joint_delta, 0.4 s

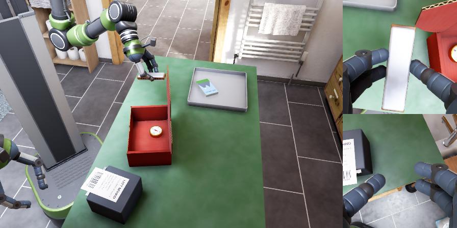R joints 5 21 99 52 -103 65, 665 -149 196, 57 22 -79, 42 -90 5, 34, tips 0 -26 145, 12 25 147, -12 25 147. L joints 26 -16 139 29 -87 105, 418 352 160, 31 34 -89, 69 -73 -3, 23, tips 0 19 144, 12 -21 146, -12 -22 146. Torso joints 694. Base. Camera 1093 -84 737, -56 44 -70, 62 79 0

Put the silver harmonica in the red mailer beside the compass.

R500500499500500499501t500500500i500500500m500500500 L245576398286619751485t500486495i500514495m500511497 B500500500
